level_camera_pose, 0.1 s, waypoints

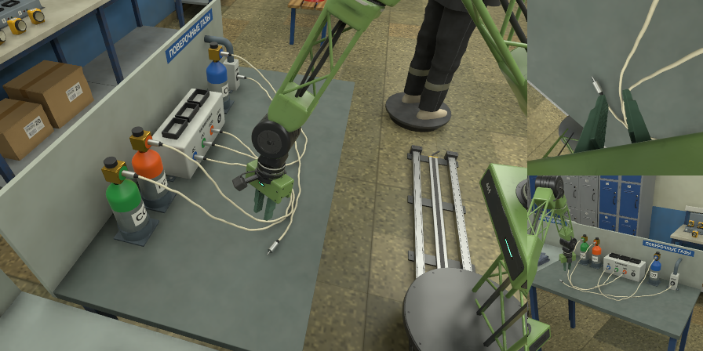R -2 705 589, -13 98 -12, -71 0 70, 25. Base. Camera 797, 0 69 72, 100 0 0
R499676397487598488429500570025 B500500500

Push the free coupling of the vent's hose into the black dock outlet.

R506684390490598486420500560025
